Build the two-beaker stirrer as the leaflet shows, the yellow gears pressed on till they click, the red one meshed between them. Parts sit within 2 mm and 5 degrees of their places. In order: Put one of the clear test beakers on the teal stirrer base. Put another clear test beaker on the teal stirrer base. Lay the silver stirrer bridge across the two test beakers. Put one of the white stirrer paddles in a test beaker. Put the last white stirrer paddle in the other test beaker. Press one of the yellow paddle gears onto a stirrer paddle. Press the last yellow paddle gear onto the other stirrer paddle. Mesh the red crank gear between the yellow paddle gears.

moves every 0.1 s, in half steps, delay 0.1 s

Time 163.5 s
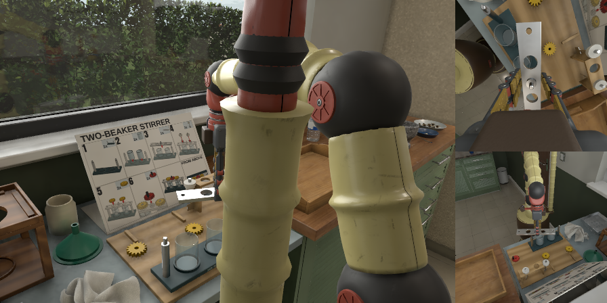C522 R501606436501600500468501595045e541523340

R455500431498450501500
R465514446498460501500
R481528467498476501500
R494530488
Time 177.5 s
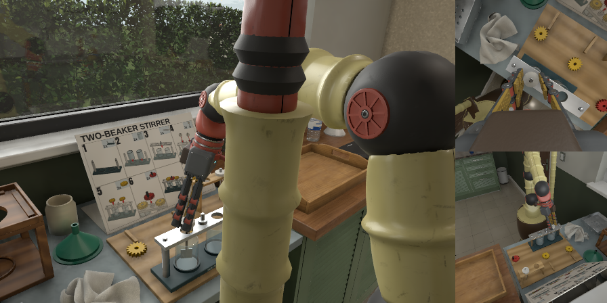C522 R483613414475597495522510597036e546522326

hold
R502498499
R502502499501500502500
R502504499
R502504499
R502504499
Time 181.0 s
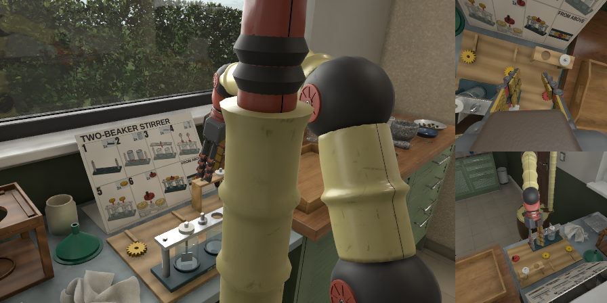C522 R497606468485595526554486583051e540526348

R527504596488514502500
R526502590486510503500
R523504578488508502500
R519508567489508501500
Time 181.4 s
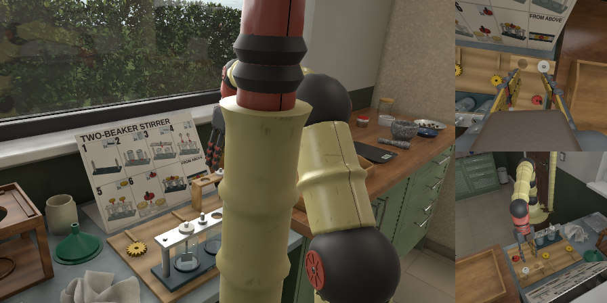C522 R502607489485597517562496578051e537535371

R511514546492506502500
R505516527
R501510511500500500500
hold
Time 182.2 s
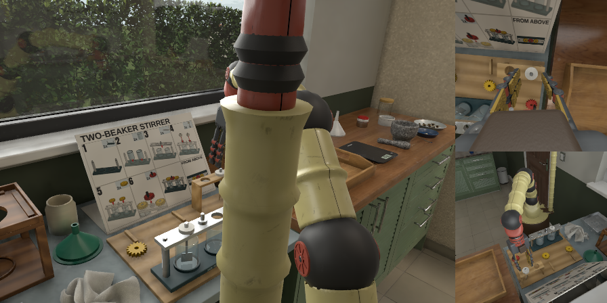C522 R504611498485598512564501576051e536544386

hold
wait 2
R500512500
R498526501
R496536502
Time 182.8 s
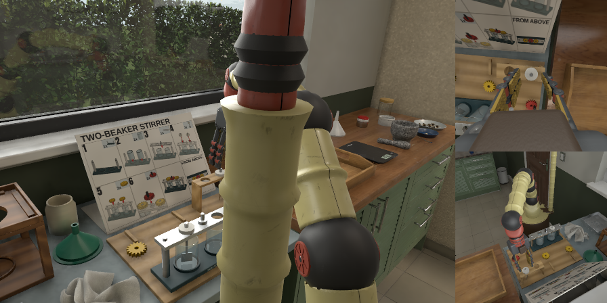C522 R504613498485598512564500576051e536544386

R496532502
R496526502
R498516501
hold
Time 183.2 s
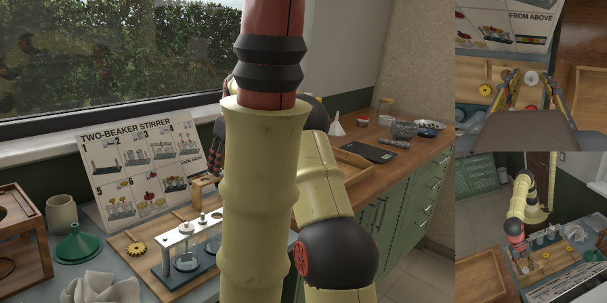C522 R502620499485598512564501577051e535546387

R503498496
R503496496
R502498499500498500476
R502498499
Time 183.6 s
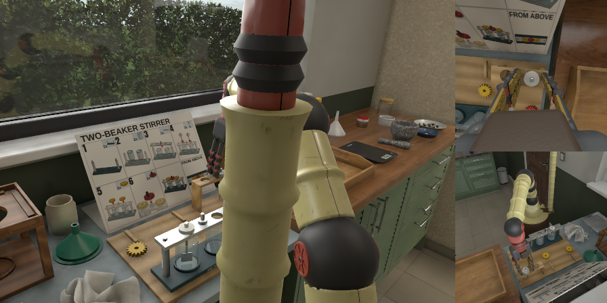C522 R502620499485598512564500577051e535546387

hold
hold
hold
hold
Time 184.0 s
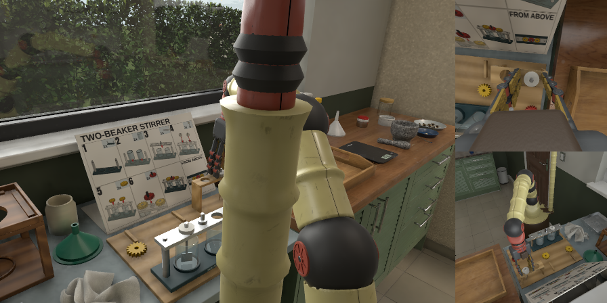C522 R502620499485598512564501577047e535546388

hold
hold
hold
hold
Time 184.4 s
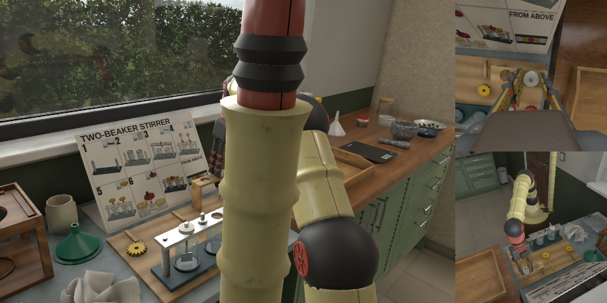C522 R502620499485598512564500577037e535546388

hold
hold
R502484499
R502470499
R504456498
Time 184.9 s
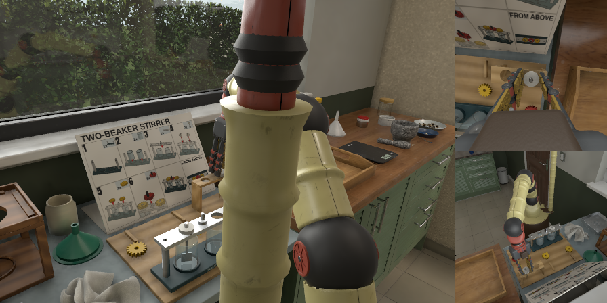C522 R502619499485598512564500577036e535546388

R503452496
R501454497
R502462499
R504478498
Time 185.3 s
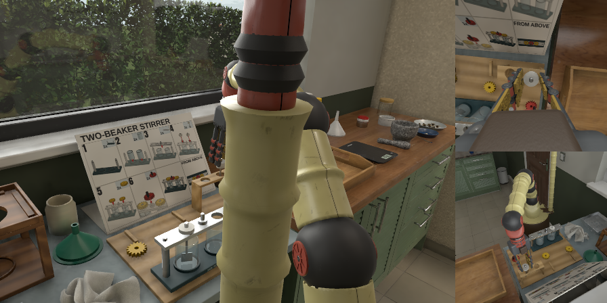C522 R502610499485598512564500577036e535545388

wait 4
R501496497
hold
R501496497
R501496497
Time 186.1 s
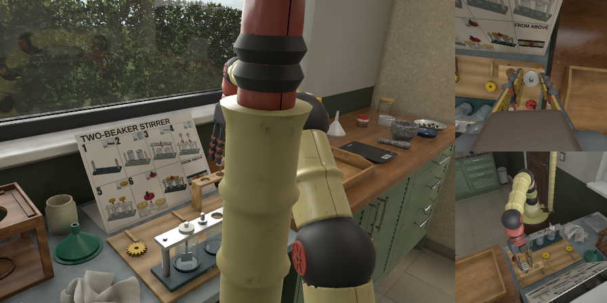C522 R502608499485598512564501577036e535545388

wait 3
R504490498
R504484498499500498500
R504470498
R502458499
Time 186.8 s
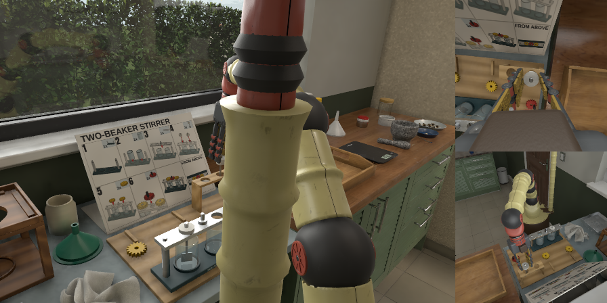C522 R502607499485598512564500577036e535545388

R504442498
R503436494498502501500
R502440474498508501500
R502456447500514500500
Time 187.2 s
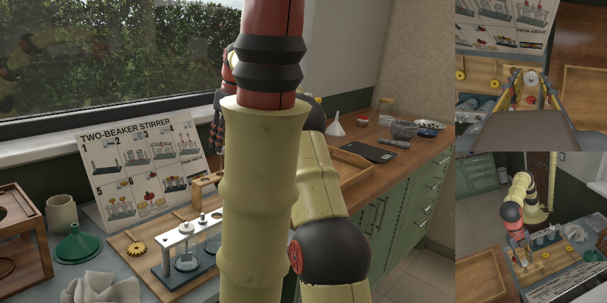C522 R502597499486598511564501577036e534546390

R500470417499522498500
R501478398499528498500
R499488397497534499500
R498490404497536499500
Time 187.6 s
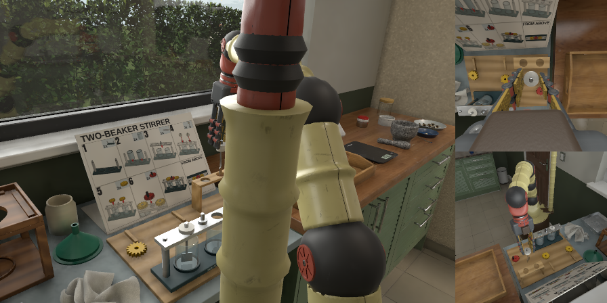C522 R502591484488598513575500566036e536535374

R499490415495536498500
R498490422497536499500
R501490428497538499500
R499488428497538499500
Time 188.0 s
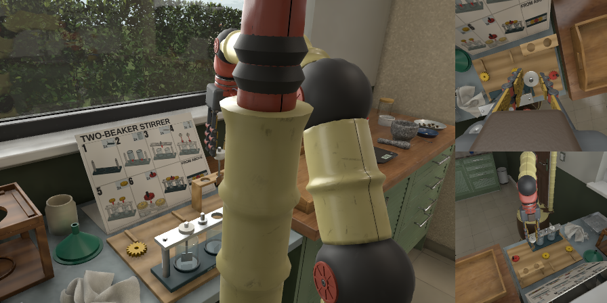C522 R501589466493599515590500544036e538527356

R501488428499536498500
R500488426500536500500
R503488419500536500500
R506490416500536500500
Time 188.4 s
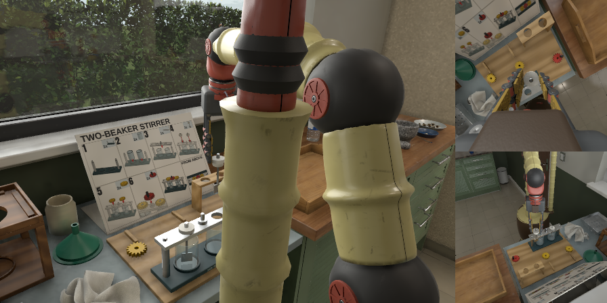C522 R500588451498599517598499519036e541523342

R508494419500532500500
R506496429501526502500
R506504450498518501500
R505512470498510501500
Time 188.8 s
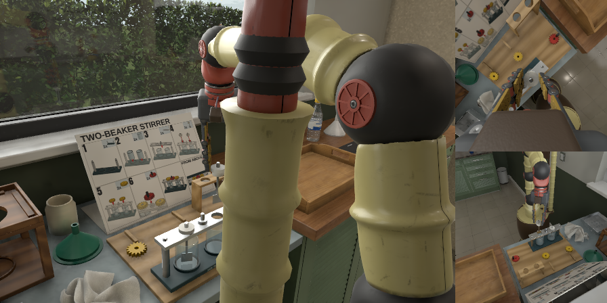C522 R501587435502598518600499496036e545521328

R503510487498504501500
R502502495500502500500
hold
hold
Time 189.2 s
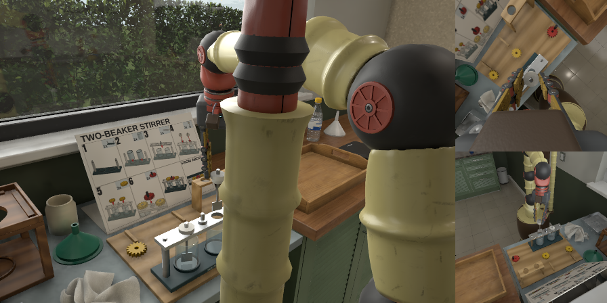C522 R501589431503598517600499491036e547520325

hold
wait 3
R506498499
hold
hold
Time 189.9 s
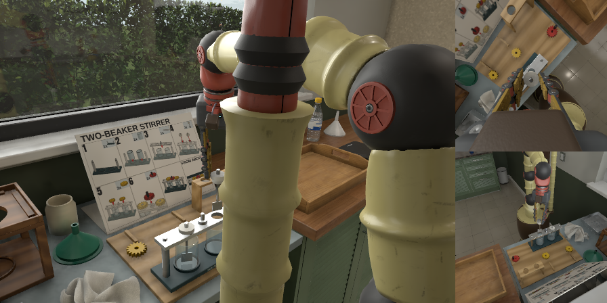C522 R501589431503598518600499491036e547520325

hold
hold
R501500497503498501500
R503504496
R503508494504498500500
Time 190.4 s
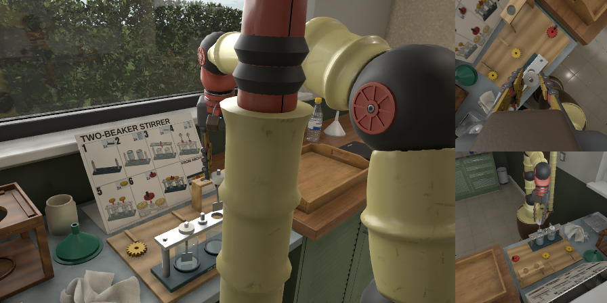C522 R501590431502598518600499491036e547520325

R503508496504498500500
R503508496502498499500
R502508499
R502508499
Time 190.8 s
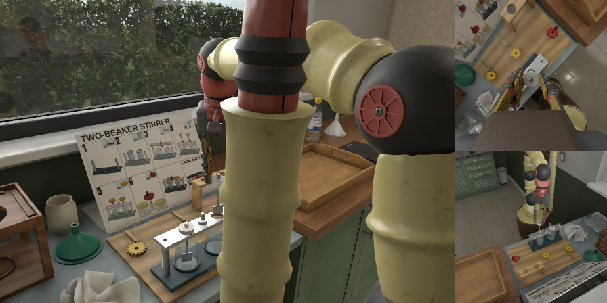C522 R501592430503598520600499493036e548521323

R504508498
hold
R504498498
hold
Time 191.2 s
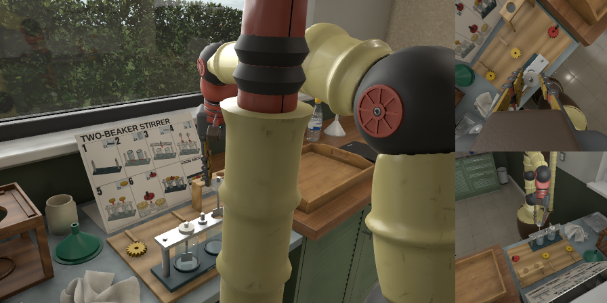C522 R501594431503598520600499493036e548521323

hold
R503520496
R503542496
R504560498500500504500
R504558500501500511500
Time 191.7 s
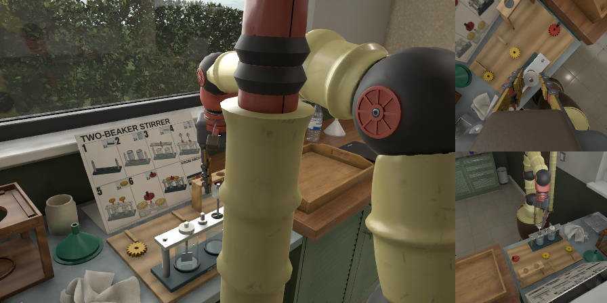C522 R501600430503598520600499493036e547521324

R507554496502500512500
R507542496502500512500
R505524497
hold
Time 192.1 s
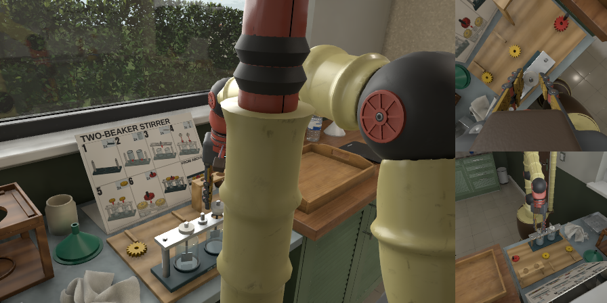C522 R502611430495598521599507492036e548522322

hold
hold
hold
R502500499501500502500
R500502500499500503500
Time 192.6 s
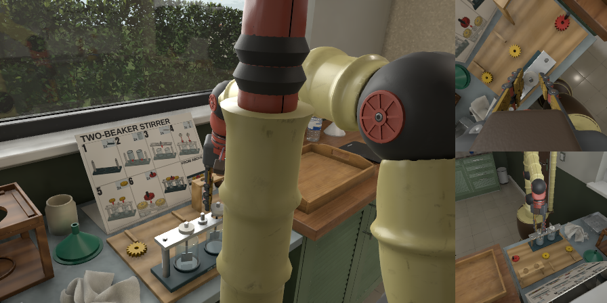C522 R502612430495598521599507492036e548522322

R502504499
R502506499
R504506498
R504504498
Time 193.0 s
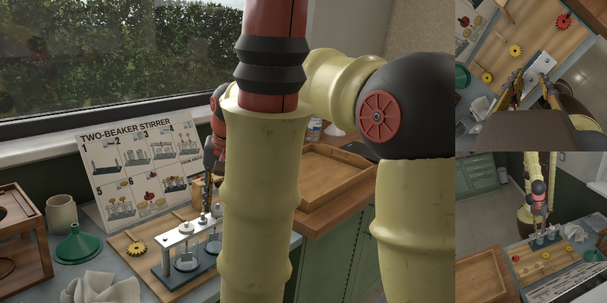C522 R502613431494598520599508492036e548522323

R504506498499500498500
R502508499500500496500
R500510500500500496500
R499504498
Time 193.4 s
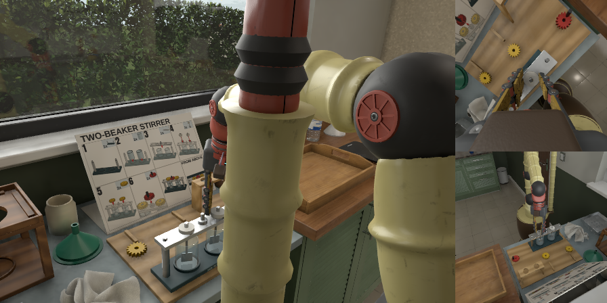C522 R502615430495598520599507492036e548522324

R501500497
R501500497500500500500
hold
hold
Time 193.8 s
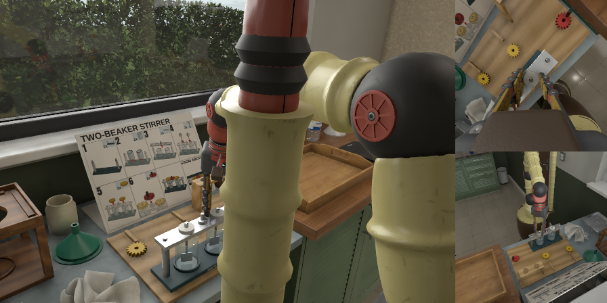C522 R502616430497598520600505492036e547522324

R502496499
hold
hold
hold
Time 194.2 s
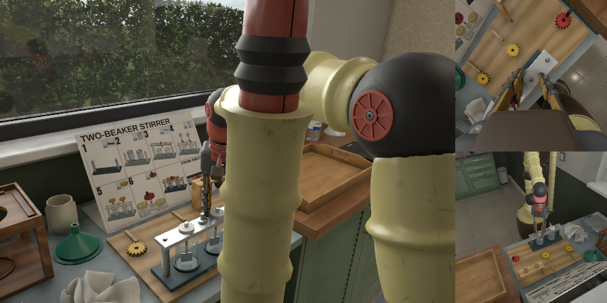C522 R502616431497598520600505492036e547522325

hold
hold
hold
hold
R504496498500500500510
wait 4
R502498499
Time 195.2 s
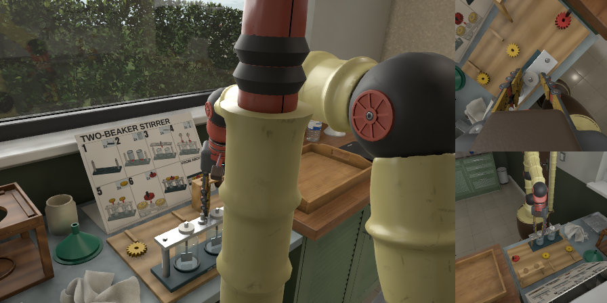C522 R502616431497598520600505492046e547522325

hold
hold
hold
R503482496
R498468501503500501519
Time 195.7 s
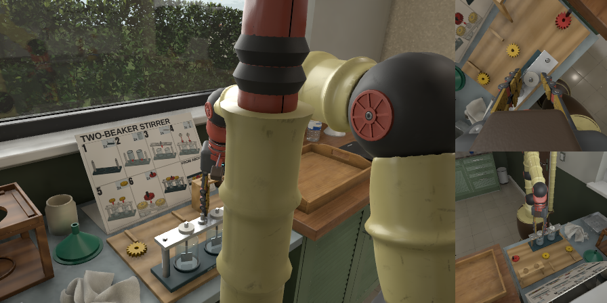C522 R502616431497598520600505492047e547522325

R481466516509506504500
R464480535513514507500
R443502552515522503500
R435524561514526497500
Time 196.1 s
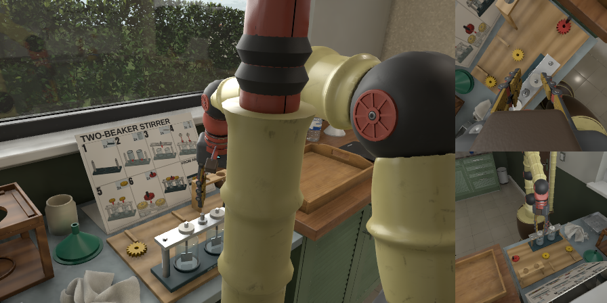C522 R498611434496597525599508488049e547522325

R442554553512524492500
R457576538508520489500
R474582525507514487500
R486572516506508490500
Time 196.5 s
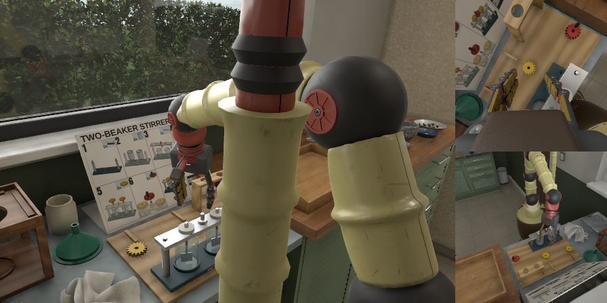C522 R486621445506595532596503472066e537525339

R495556512504504495500
R500540509504502498500
R503522505
hold
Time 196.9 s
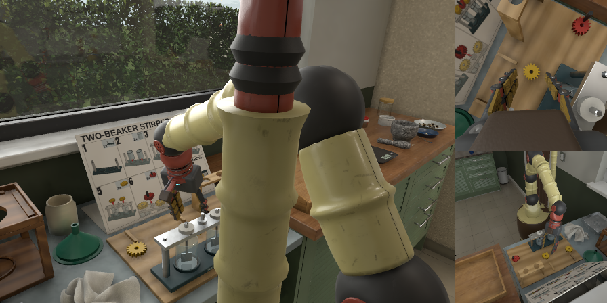C522 R483634449513593534595499467066e531529345

hold
hold
hold
R505510506
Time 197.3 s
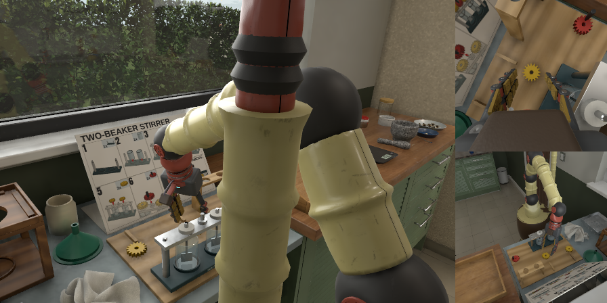C522 R483635449513593534595499468066e530529346

R509524513
R510532515500502500500
R509530513
R506524508
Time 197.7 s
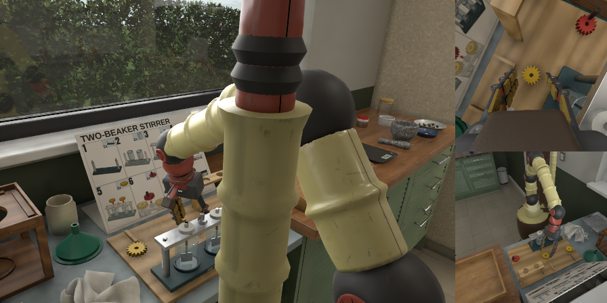C522 R484640451513593534594499467066e529530349

R505516504
R504506503
hold
hold
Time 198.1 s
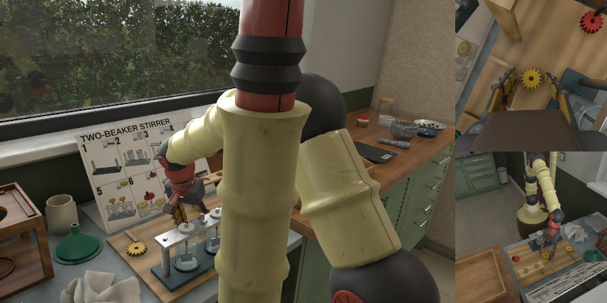C522 R485644453513593534594499467066e528532351

R503496496501500502475
hold
hold
hold
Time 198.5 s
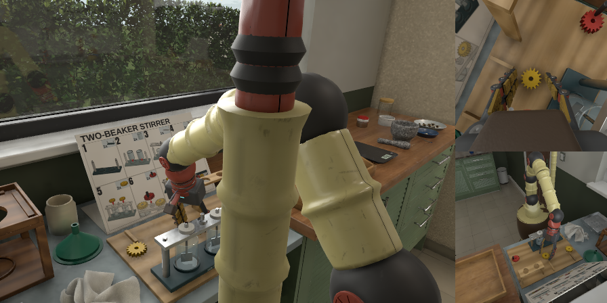C522 R485644453512593535594500467066e528532350

hold
hold
hold
hold
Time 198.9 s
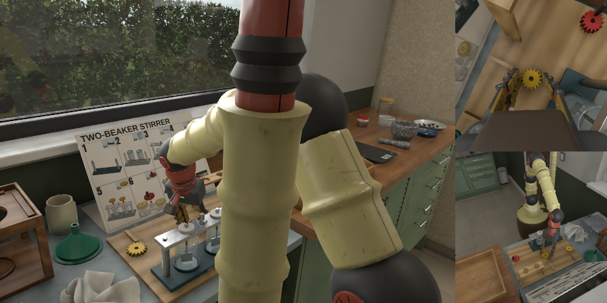C522 R485644453512593535594500467053e528532350

hold
hold
hold
hold
R502482499
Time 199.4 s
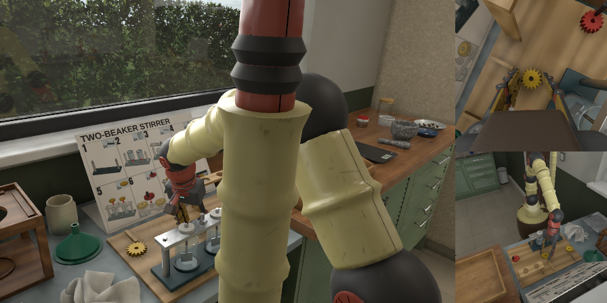C522 R485644453512593535594500467052e528532350

R504464498
R505444493
R511432487
R515416481499502498500
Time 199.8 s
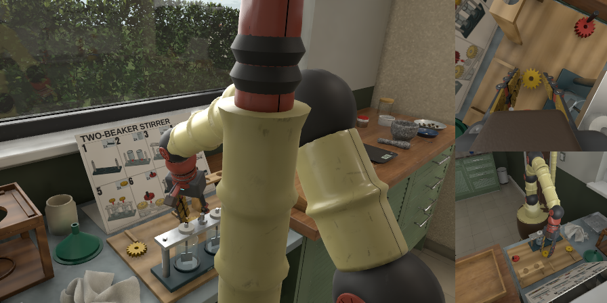C522 R485636452512593535594500467052e530530348

R521406476499504498500
R525402467500506500500
R533408456500506500500
R541416445497508499500
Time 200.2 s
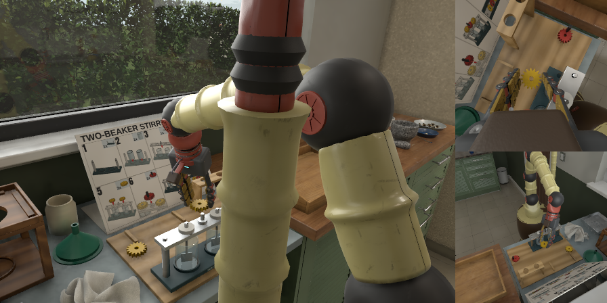C522 R490618446513593535593500464052e536526339

R545430439497508499500
R546452440499508498500
R541474445499508498500
R531498459
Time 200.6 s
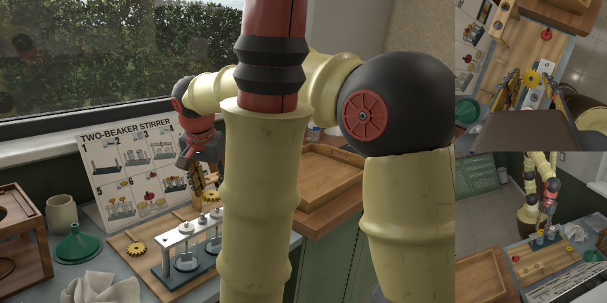C522 R498606434515593534591500460052e545522326

R519514476497504499500
R509514491
hold
R504498498
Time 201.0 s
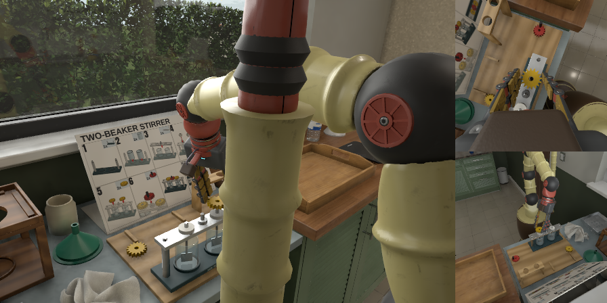C522 R501608430516593533590499457052e547522322

hold
hold
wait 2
R501498497
R503502496503500501500
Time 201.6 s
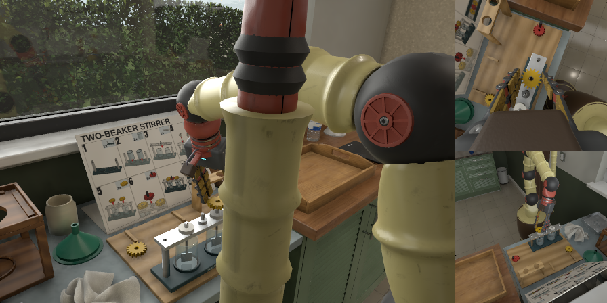C522 R501608430516593532590499457052e547522322

R502506495504500500500
R502506495
R503504496
R504506498
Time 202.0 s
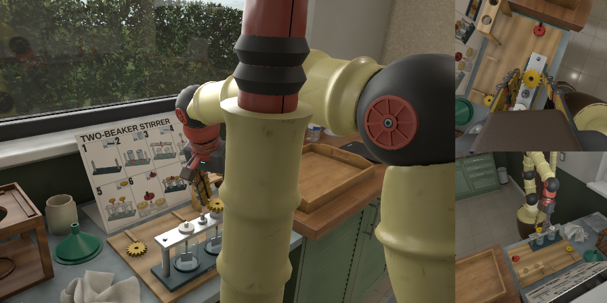C522 R501609429517592534590499457052e548522321

R504508498
R502508499
R502508499
R504508498
